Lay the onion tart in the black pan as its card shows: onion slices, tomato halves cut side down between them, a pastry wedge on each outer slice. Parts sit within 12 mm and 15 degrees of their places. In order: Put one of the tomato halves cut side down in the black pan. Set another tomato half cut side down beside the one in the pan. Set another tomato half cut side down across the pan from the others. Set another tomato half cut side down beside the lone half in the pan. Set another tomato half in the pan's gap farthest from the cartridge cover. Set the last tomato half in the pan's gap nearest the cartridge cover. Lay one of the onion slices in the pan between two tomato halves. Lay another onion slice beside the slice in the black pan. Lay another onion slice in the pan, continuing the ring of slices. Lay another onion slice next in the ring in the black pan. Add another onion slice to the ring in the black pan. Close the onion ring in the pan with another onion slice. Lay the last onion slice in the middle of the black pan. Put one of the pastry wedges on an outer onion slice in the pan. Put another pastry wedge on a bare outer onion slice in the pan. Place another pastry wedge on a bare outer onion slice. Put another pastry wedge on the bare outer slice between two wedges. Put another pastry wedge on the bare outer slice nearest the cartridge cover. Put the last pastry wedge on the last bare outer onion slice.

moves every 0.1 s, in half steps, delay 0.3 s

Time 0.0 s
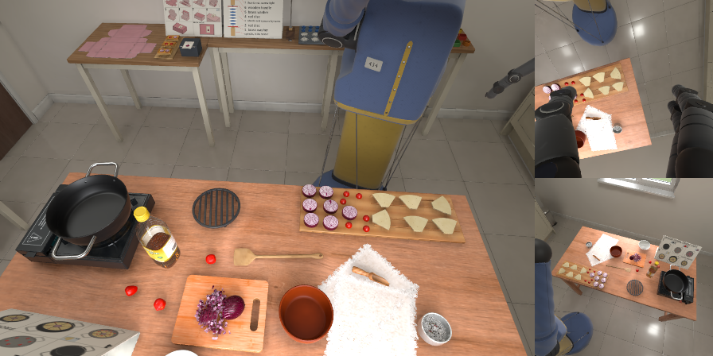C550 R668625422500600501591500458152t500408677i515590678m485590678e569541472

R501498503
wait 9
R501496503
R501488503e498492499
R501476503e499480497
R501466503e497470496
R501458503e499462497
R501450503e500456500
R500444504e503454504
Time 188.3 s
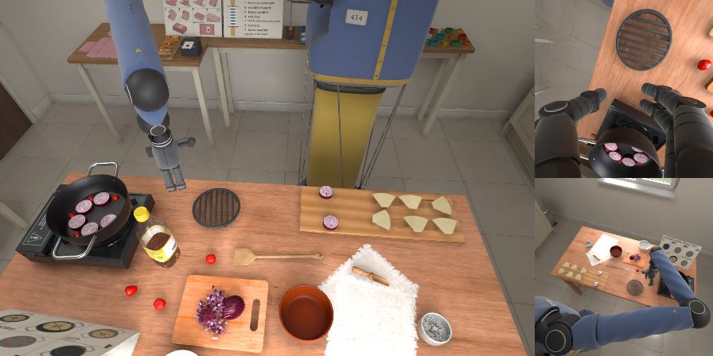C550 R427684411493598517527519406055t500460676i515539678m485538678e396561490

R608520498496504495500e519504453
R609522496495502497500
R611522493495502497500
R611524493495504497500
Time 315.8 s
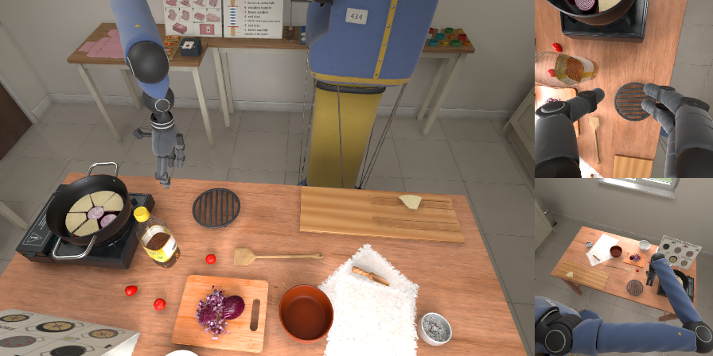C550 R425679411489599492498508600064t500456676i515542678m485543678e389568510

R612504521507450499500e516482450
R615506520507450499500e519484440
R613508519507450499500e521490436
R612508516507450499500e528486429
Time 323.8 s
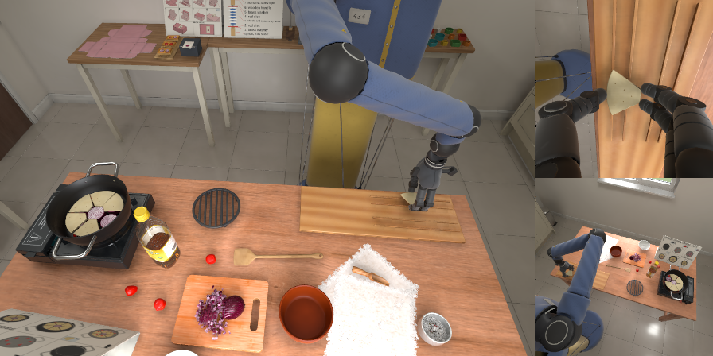C550 R623722419501600499490499400055t500460676i515537678m485538678e528583398

R388474495500518500500e386472517
R393474496500518500500e384472523
R395476497500520500500e382476528
R393476496500522500500i500497500m500497499
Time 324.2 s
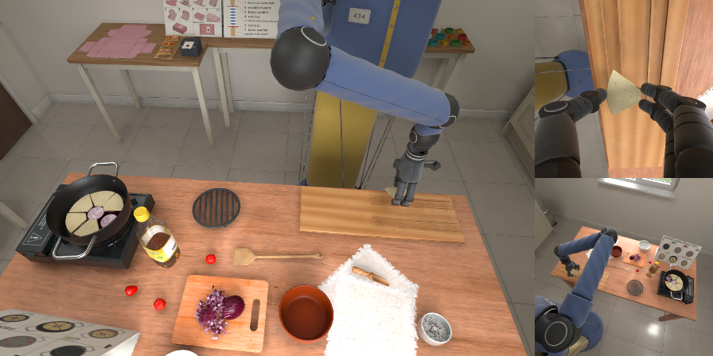C550 R601715417502600499478500402054t500460676i515537678m485537678e503576400

R394478494501520498500
R391480495501522498500
R391478495500524500500
R393478496500524500500e387480561
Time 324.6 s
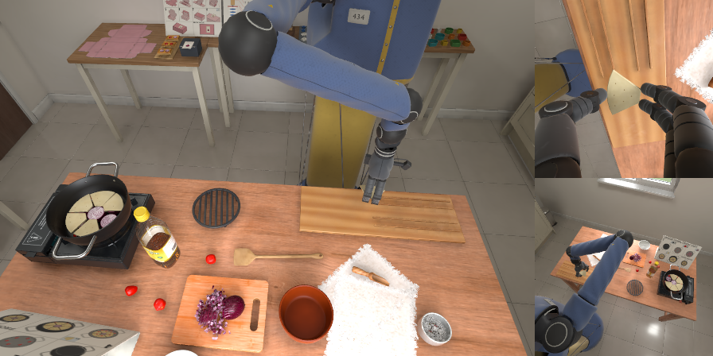C550 R577710416503600498463499407054t500461676i515537678m485537678e477572408

R395480497501524498500e386480570
R395480497501524498500
R391478495501524498500
R391480495501526498500
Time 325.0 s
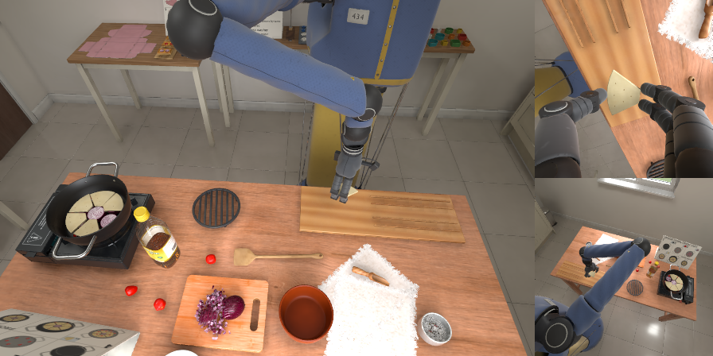C550 R553706414504600498447500415053t500461676i515537678m485537678e451567421

R393480496500526500500e406490588
R393480496500526500500e413488591
R393480496501526498500e414494599
R393480496501526498500e419500601
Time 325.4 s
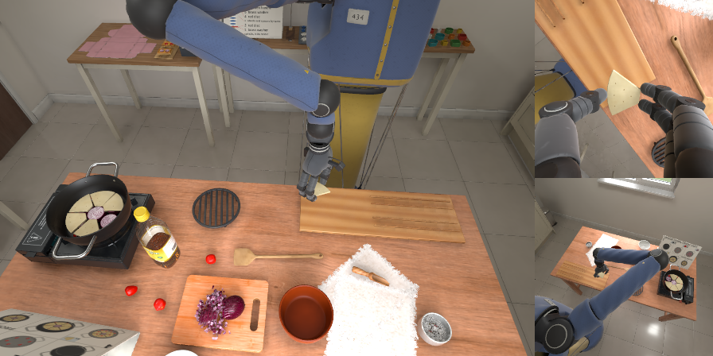C550 R529702412506600497432502427053t500461676i515536678m485536678e428565439

R391480495501528498500e425504603
R391480495501528498500e432506602
R393480496501528498500e441506598
R394480494501526498500e452508592
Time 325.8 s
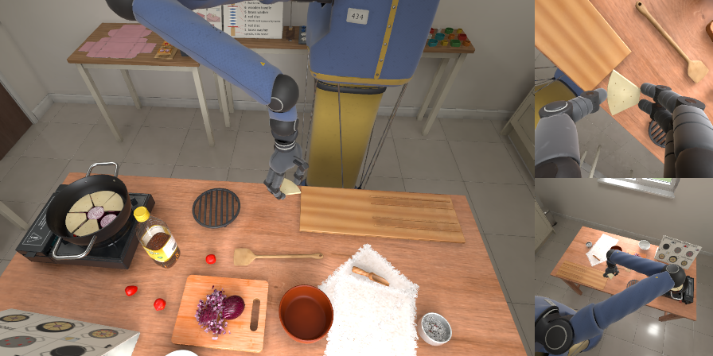C550 R504698410507600496419504441053t500461676i515536678m485536678e410564461

R392480493501526498500e458508589
R392482493501528498500
R392480493501528498500
R392482493503526499500
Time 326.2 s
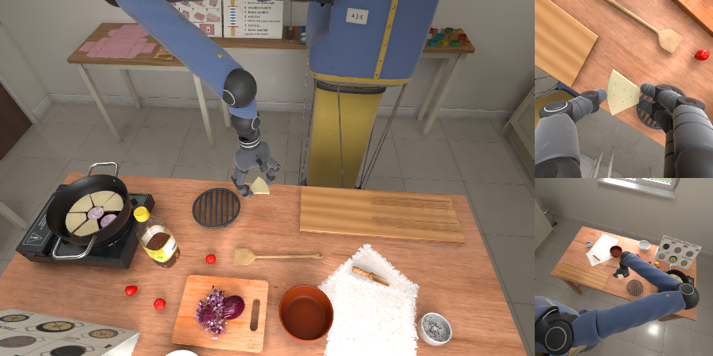C550 R480694408509599496409507459053t500461676i515536678m485536678e399565482

R391480490503526499500e478510561
R394480489501526498500e483506555
R394482489501526498500e485504551
R394484489501524498500
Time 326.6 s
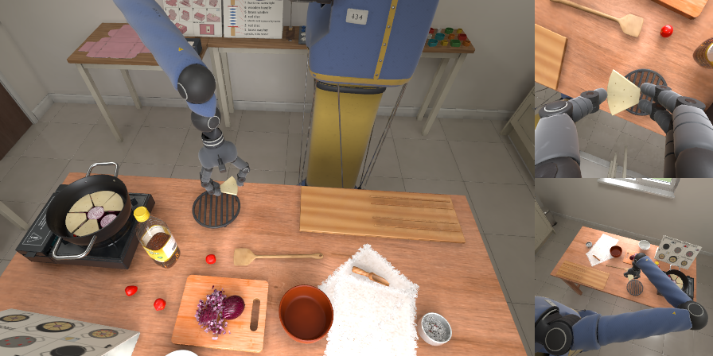C550 R456691406511599495403509479053t500461676i515536678m485536678e392568498

R392482488503524499500
R393482487503524499500
R392482484503524499500e497504510
R395484483501522498500e500500500
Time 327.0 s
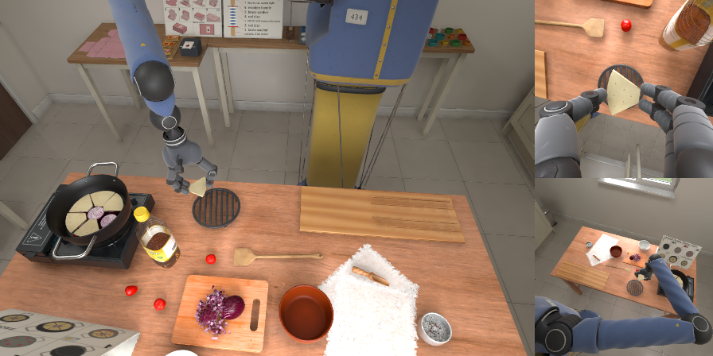C550 R432687403513599494401513498053t500461676i515536678m485536678e389570508

R396484481500522500500e502498492
R396486481502522501500e503498486
R393486478502520501500e507496472
R394486473503518499500e510494462
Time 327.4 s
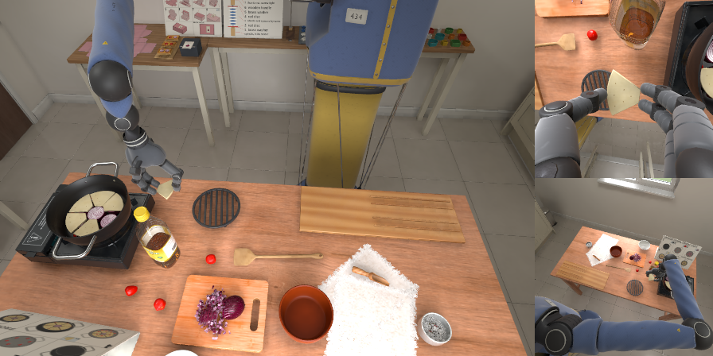C550 R408684399514599494402515515053t500461676i515536678m485536678e389570510

R397488468501518498500e514496446
R402492467502518501500
R418494466502516501500
R437494470502514501500
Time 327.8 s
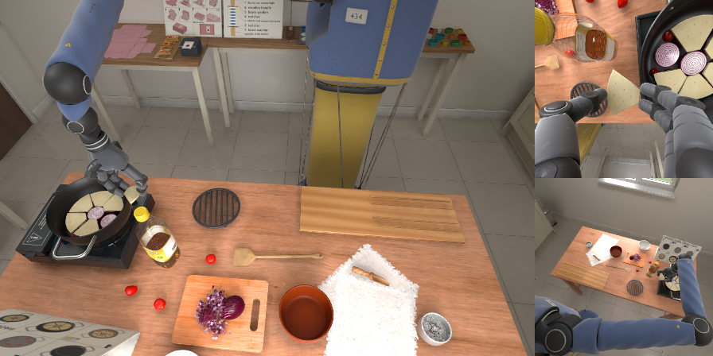C550 R384682393515599493406517530053t500461676i515536678m485536678e391568503

R460496478499514502500
R476496485499512502500
R489498494
hold
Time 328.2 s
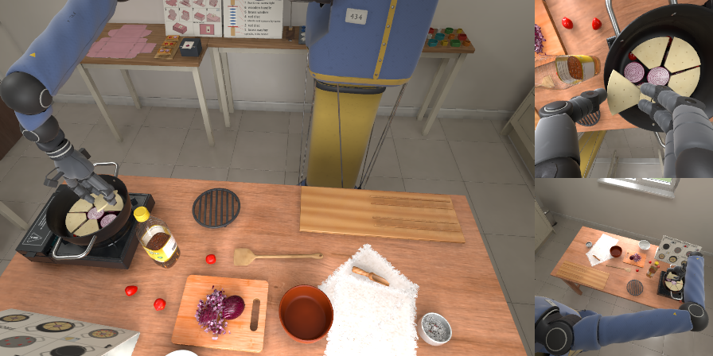C550 R367682385516598493410517541053t500461676i515536678m485536678e394569492

hold
hold
hold
hold
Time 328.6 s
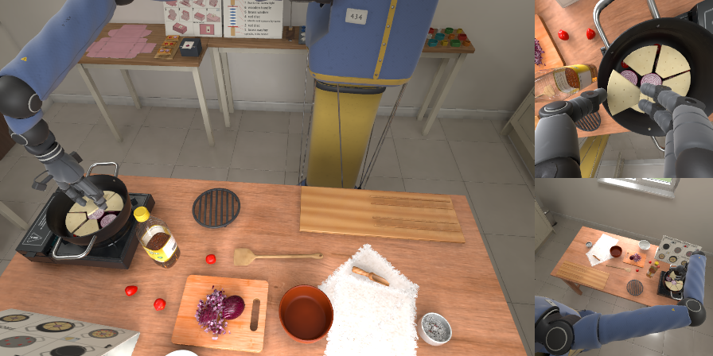C550 R364682384515599492412517544053t500461676i515536678m485536678e395569490

R505494503
R505494503500502500500
R505494503
hold
hold
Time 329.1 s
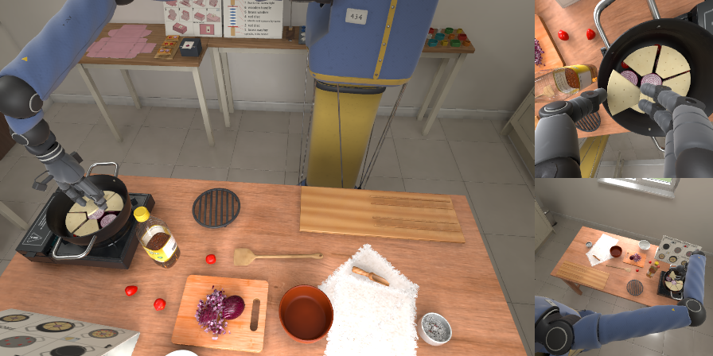C550 R365682384515599492412517545053t500461676i515536678m485536678e395569490

hold
R504514502
R502534501502500501500
R502544501
R502542501501498503500
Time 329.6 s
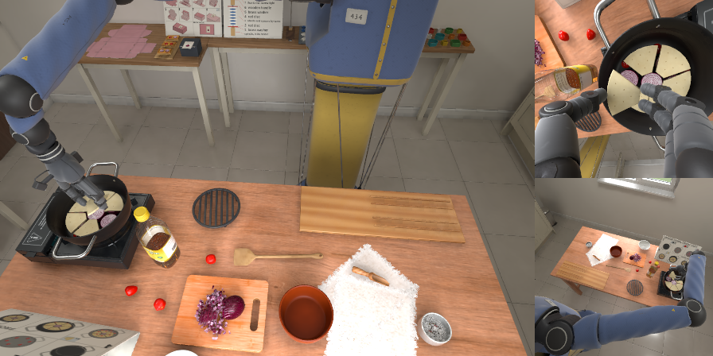C550 R365682384515599492412517545053t500461676i515536678m485536678e395569490

R503542504
R504538505
R505530503
R504520502
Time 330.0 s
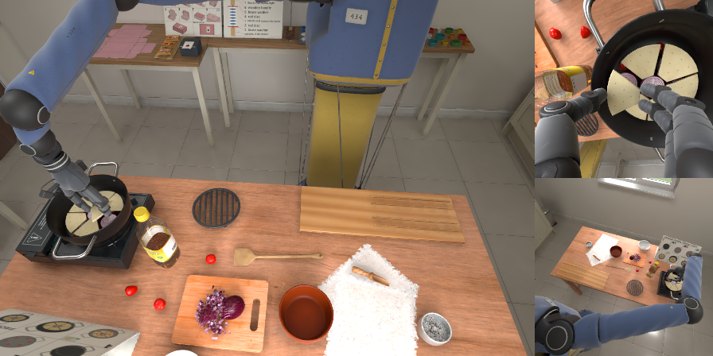C550 R365693383514599494412516544053t500461676i515536678m485536678e395574487

R504510502
R503504504
R503500504
hold
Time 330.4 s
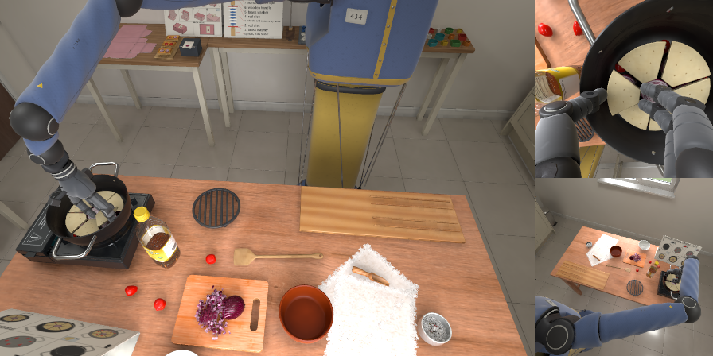C550 R365699383514599493412516544053t500461676i515536678m485536678e395576486

hold
hold
Rt500501500i500499500m500499500
Rt500499500i500501500m500501500
Rt500498500i500502500m500502500
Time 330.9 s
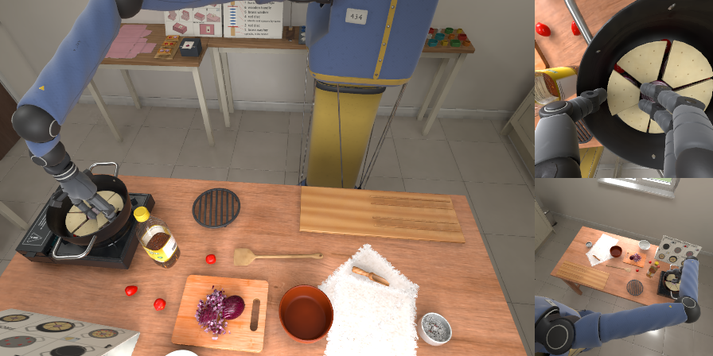C550 R365700384514599493412516544054t500460676i515537678m485537678e395576486

Rt500496500i500504500m500504500
Rt500496500i500504500m500504500
Ri500504500m500504500
Ri500503500
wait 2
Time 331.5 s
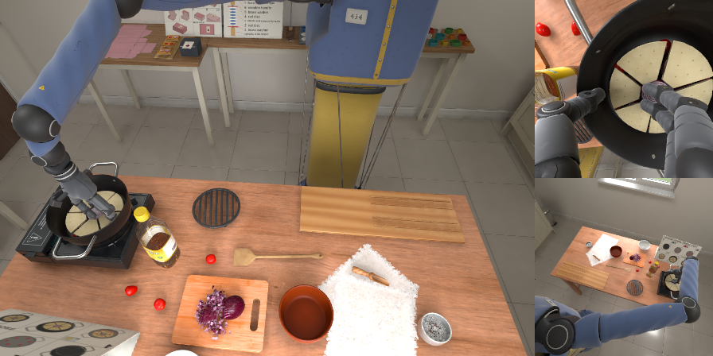C550 R365700384514599493412516544063t500456676i515541678m485541678e395576487

hold
R504488502
R504478502
R504458502
R503440504
R499426511501500503500e505470496
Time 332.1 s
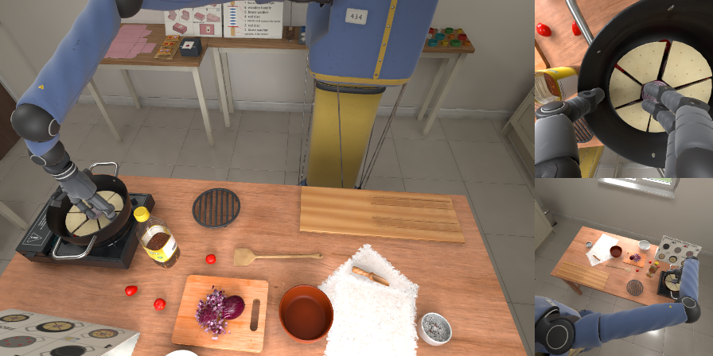C550 R365698383514599493412516544064t500456676i515542678m485542678e395576487

R492426518503500504500e505464498
R486424525503500506500e504470497
R483428527505500507500
R478430531507500508500
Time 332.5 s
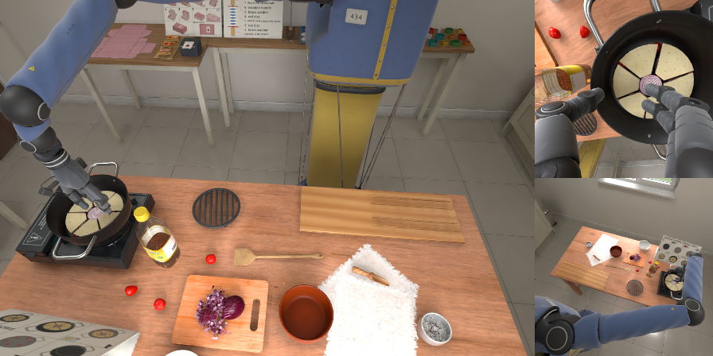C550 R363684385512599493412514545064t500456676i515542678m485542678e395569491

R476434535507500508500
R478438536507500508500
R479444534507500508500
R486460526505500507500
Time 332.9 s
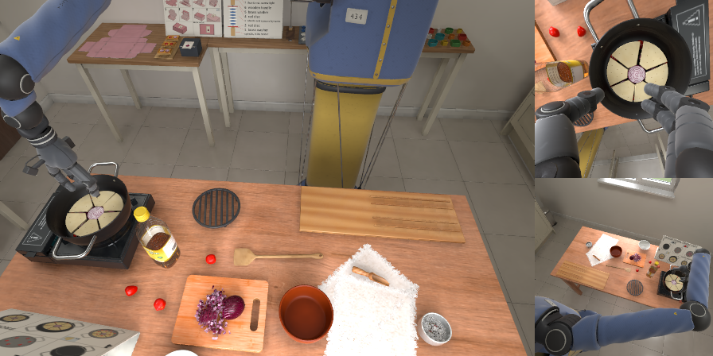C550 R358669391506600496411507545064t500456676i515542678m485542678e394562496

R492478518505500507500
R497490510
hold
hold
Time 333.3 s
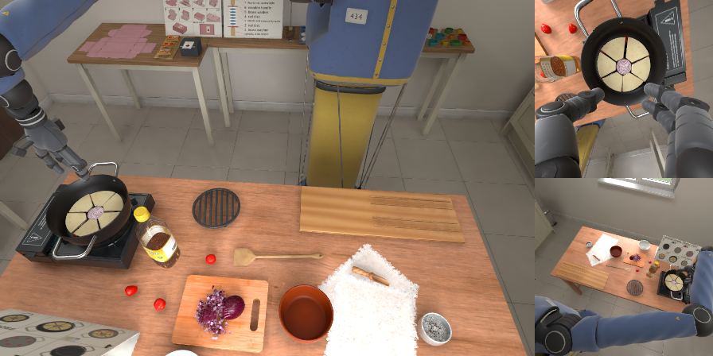C550 R354661397501600499411501545064t500456676i515542678m485542678e393559499

hold
hold
hold
hold
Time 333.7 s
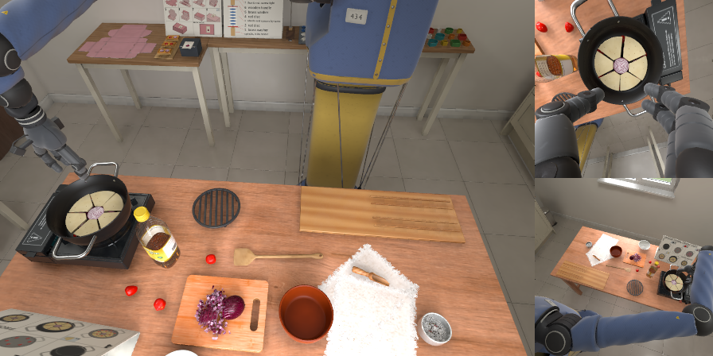C550 R353661397500600500411500545064t500456676i515542678m485542678e394559498

hold
hold
hold
hold
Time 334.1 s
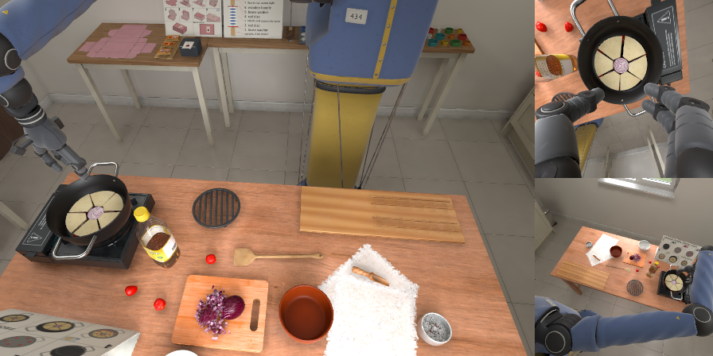C550 R353661397500600500411500545064t500456676i515542678m485542678e394559498

hold
hold
hold
hold
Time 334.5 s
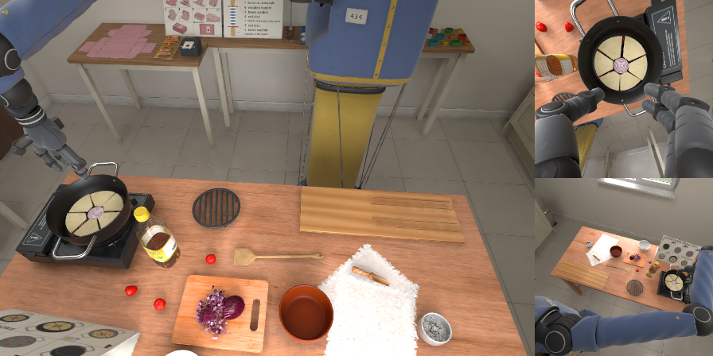C550 R353661397500600500411500545064t500456676i515542678m485542678e394559498

done
